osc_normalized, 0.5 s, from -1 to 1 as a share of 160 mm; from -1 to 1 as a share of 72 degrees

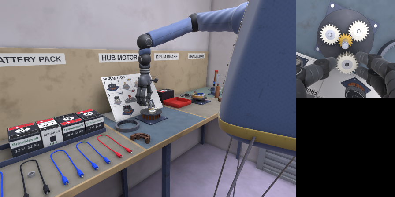R 672 -221 110, 1 0 -100, -12 99 0, 35, tips 0 -28 176, 15 28 178, -15 32 178. Base. Camera 89 565 386, 56 -79 -25, -82 -58 -2

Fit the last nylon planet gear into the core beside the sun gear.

[-0.012, -0.003, -0.075, 0.001, 0.001, -0.003, 0.74, 0.000, -0.006, 0.003, 0.000, 0.000, 0.000, 0.000, 0.000, 0.000, 0.000, 0.000, 0.000]
